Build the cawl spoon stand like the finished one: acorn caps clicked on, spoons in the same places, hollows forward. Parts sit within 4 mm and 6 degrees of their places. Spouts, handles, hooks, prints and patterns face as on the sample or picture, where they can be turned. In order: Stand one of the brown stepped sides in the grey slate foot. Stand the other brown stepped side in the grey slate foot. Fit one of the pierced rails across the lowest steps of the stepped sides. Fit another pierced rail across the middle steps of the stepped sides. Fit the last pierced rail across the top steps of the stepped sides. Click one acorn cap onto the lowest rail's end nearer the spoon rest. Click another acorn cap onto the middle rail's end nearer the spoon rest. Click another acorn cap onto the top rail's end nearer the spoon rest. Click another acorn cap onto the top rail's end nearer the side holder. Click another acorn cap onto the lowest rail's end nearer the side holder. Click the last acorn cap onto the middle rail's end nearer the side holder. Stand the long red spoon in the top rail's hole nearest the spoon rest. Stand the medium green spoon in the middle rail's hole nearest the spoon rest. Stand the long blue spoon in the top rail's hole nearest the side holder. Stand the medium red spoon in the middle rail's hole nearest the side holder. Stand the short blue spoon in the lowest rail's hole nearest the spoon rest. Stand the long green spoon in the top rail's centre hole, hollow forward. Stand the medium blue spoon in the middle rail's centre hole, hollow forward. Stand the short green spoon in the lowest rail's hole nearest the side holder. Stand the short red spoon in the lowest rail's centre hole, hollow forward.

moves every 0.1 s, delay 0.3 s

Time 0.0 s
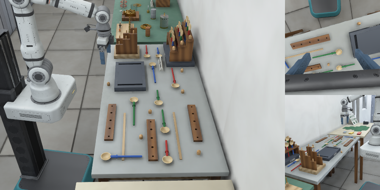C537 R455704603501600500515500599110e365619595

hold
B500500494
B500500481
B500500465
R500500499 B500500459
B500500466
R500500500 B500500485
R500500501 B500500508
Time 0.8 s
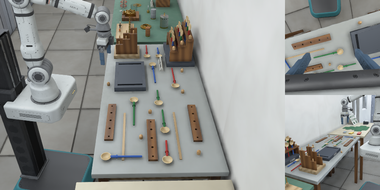C537 R455704599501600500519500598110e365619594

B500500526
B500500537
R500500501 B500500533
B505500522
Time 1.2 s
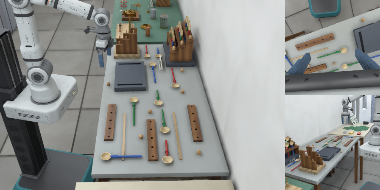C537 R455704596501600500522500598110e365619594

B516500512
R502501499 B527500508
B534500506
B536500505
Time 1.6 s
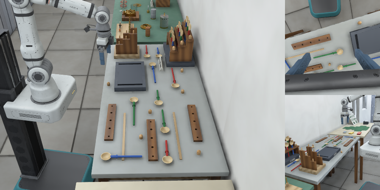C537 R455704602501600500516500599110e368619594

B532500505
B523500505
B511500505
hold
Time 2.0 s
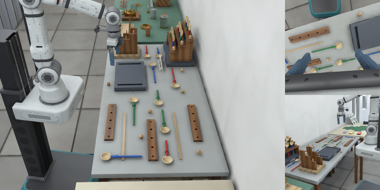C537 R470704600501600500516500599110e382619592

hold
hold
hold
hold
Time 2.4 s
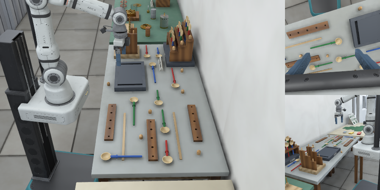C537 R474704600501600500516500599110e385619591

hold
hold
hold
R500501513 B500500500
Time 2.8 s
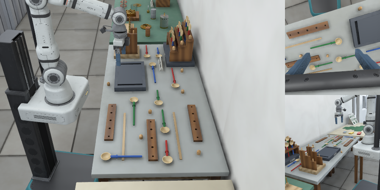C537 R474704600501600500516500599110e385619591

R499503527500499500500
R499505541500498500500
R499506550500498500460
R499506555500498500460
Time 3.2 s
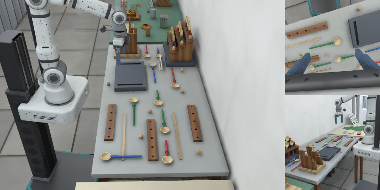C537 R474705605501600500515500599110e386619591

R499507555500498500460
R499507555501498500460
R500506555501498500460
R500506556501498500460
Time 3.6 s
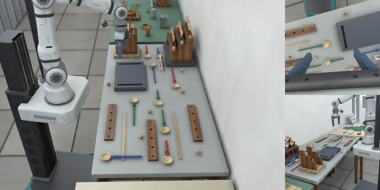C537 R474707625501600499512500599099e390619593

R499507556501498501464
R499506555501498501500
R500506555500498500500
R500507556500498500500
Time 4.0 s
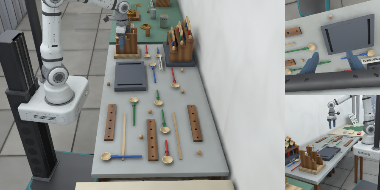C537 R474710652501600500509500600058e401621601

R499507556501498500500
R499506556501498500500
R499506555501498500500
R500507556501498500500
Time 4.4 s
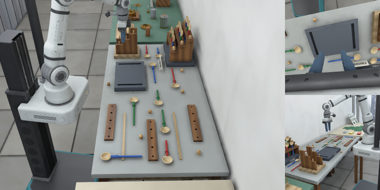C537 R473713673500600499507501600040e408623611

R500507556501498500500
R500506555500498500500
R499506555500498500500
R499507555501498500500
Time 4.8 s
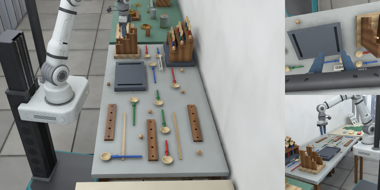C537 R473716696500600500504500600040e416629625

R499508554501498500500
R500515550501498500500
R500524542501498500500
R500528525
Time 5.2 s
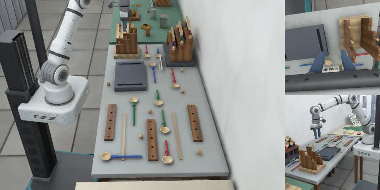C537 R473718720500600500501500600040e422639642

R500526508500499500500
R500515500
hold
R499500500
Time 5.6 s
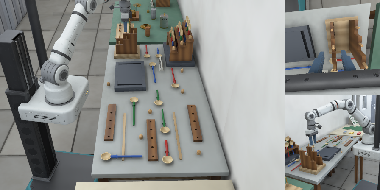C537 R473728735500600500498500600040e426652656

hold
R500502500
R499512500
R497525500501500500500
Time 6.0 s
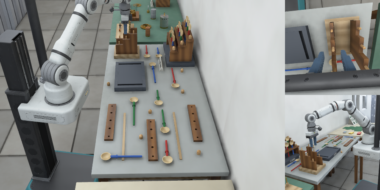C537 R472731735500600500498500600040e426653656

R497534500
R498536500
R499530500
R499521500
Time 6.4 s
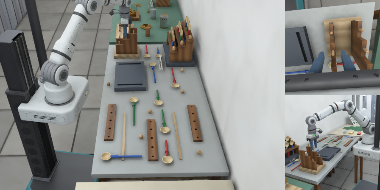C537 R472738735500600501498499600040e426654657

R499511499
hold
hold
R500499500500499500460
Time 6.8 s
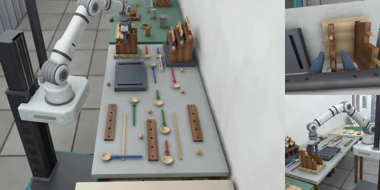C537 R471750735500600501498499600040e427657659

hold
hold
hold
hold
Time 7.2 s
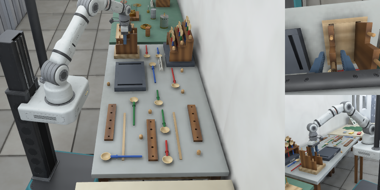C537 R471750735500600501497499600034e428657660

hold
R500498500
R501488500
R501476498
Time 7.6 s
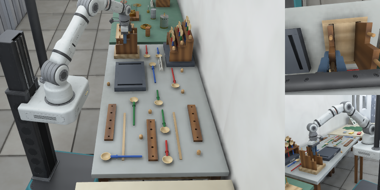C537 R471750735500600501497499600014e428657660

R501468487
R502467474500500499500
R504473460
R505483451500500499500
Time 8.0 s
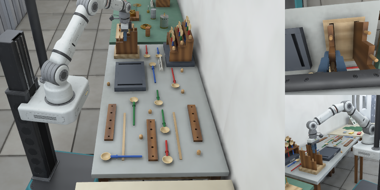C537 R471742733500600501497499600014e426653657

R505488447
R505489447499500499500
R505490448
R505491448500500499500
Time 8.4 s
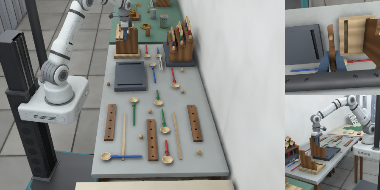C537 R473734714501600501497499600014e423640642

R505492447
R505493446
R505495447499500499500
R505497447
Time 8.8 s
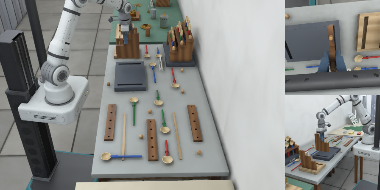C537 R475730694502600502497498600014e420633631

R505499447499499499500
R505500447
R505501447500500499500
R505502448
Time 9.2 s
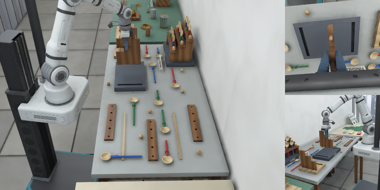C537 R478729668504600501496499600014e414625614

R504508450499500499500
R504515456499500499500
R503521473
R501522489
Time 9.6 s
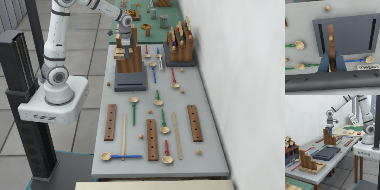C537 R480731646505600501496499600014e410622605

R500514499
hold
R500499500
hold
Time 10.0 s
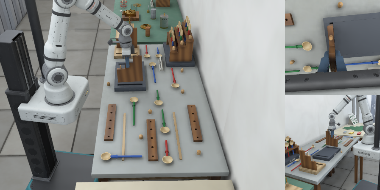C537 R480739638505600501496500600014e412623604

R500500500
R500506501
R500511501500500499500
R500511501
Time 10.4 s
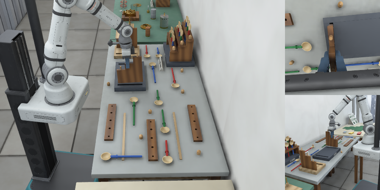C537 R481739638505600501496500600014e412623604

R499507500
R496504499
R495503500
R497504500500500501500
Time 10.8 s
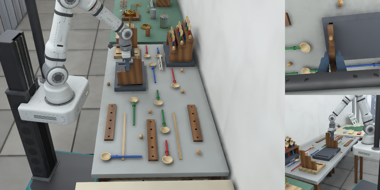C537 R481744639506600501496500600014e415624606

R501505500500500503500
R503507500500500504500
R503507500500500504500
R502506500
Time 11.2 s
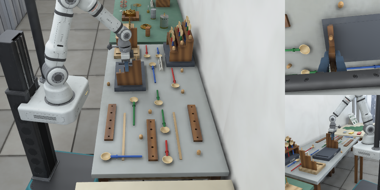C537 R480745639505600501496500600014e415624606

R501504500
hold
hold
R500501500500500500512
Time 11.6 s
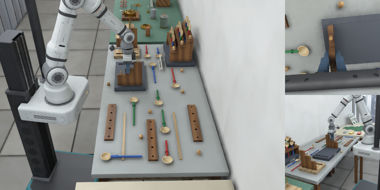C537 R481749639501600501496499600014e420626608

hold
hold
hold
hold
hold
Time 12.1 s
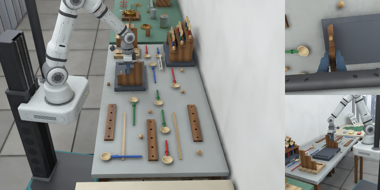C537 R481749639500600501496499600019e420626608

R500493500
R500480499
R500466503
R499456509
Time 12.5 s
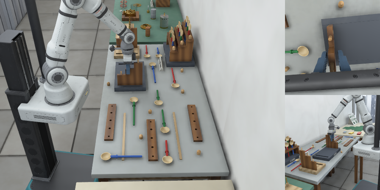C537 R481749639500600501496499600026e420626608

R497460523
R495475540
R494488552500500500514
R493493556
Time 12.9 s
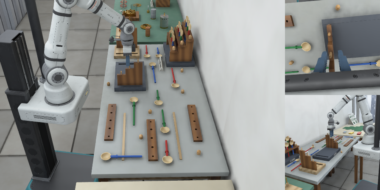C537 R481733641501600501496499600026e413623605

R493493556
R493493556
R493494556
R493493556
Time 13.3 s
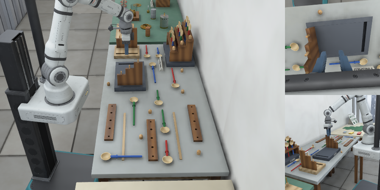C537 R478728663501600500496500600034e413624611

R494493556
R494493556500500499500
R494493556500499499500
R493493555500499498500
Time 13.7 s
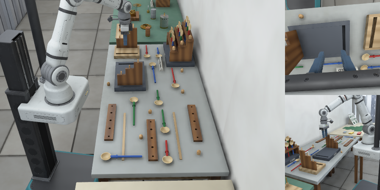C537 R475724687501600500496500600040e416628622

R494493555499499497500
R494493556500499496500
R494493556500500496500
R494493555501500496500
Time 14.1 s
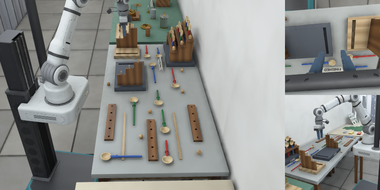C537 R472721711503600499495501600040e419635636

R495494556501501496500
R495495557502501495500
R496505552502501496500
R497521543502501497500
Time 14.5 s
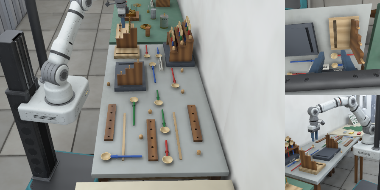C537 R469718738509600499496501600040e421650656

R499532529
R501533514
R501523503
R501510499
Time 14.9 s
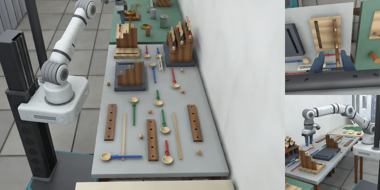C537 R468723756514599501497500600040e422665669

hold
hold
R501512500
R503525500
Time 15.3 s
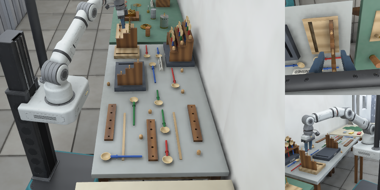C537 R468731758514599501497499600040e423670672

R505535500
R506535500
R504529500
R503521500
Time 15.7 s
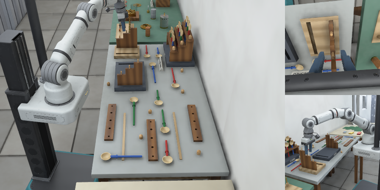C537 R469739758514599501497499600040e423671672

R502510500
hold
hold
R500500500500500500460
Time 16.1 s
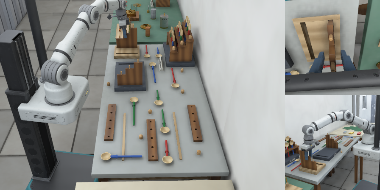C537 R471750758514599501497499600040e425675674

hold
hold
hold
hold
hold
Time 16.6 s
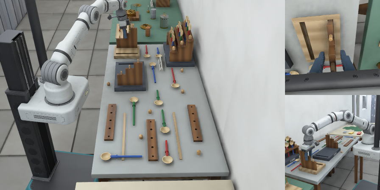C537 R471750758514599501497499600033e425675674

hold
hold
R499497500
R499488500
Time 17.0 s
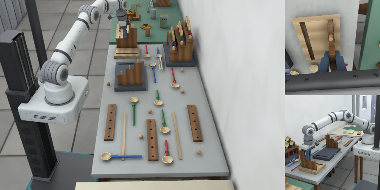C537 R471750758514599501497499600014e425675674

R500477498
R502469488
R503468476
R504476463
R505486454500500499500
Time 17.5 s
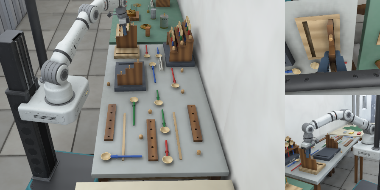C537 R471744757514599501497499600014e425673673

R506492449
R506492449500500499500
R506492449500500498500
R506493449
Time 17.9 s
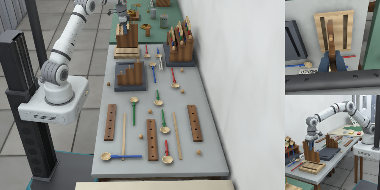C537 R473736740515599502497499600014e423656661

R506492449499500498500
R506493450
R505500453499499499500
R505508458500499499500
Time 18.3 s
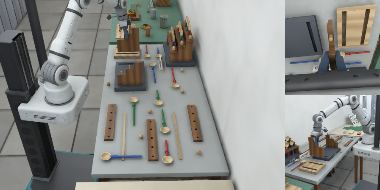C537 R476733716517598502497498600014e420639642

R504516474500500499500
R501519490
R500514499499500499500
hold
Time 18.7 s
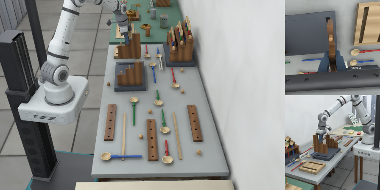C537 R478735700519598502496498600014e418633633

hold
hold
R500506501
R500512501
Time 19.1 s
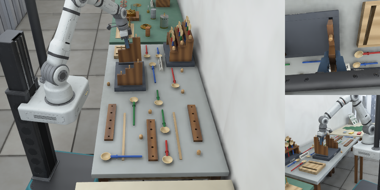C537 R478739699519598502496499600014e419634634

R500511500
R499506500
R497503499
R495503500
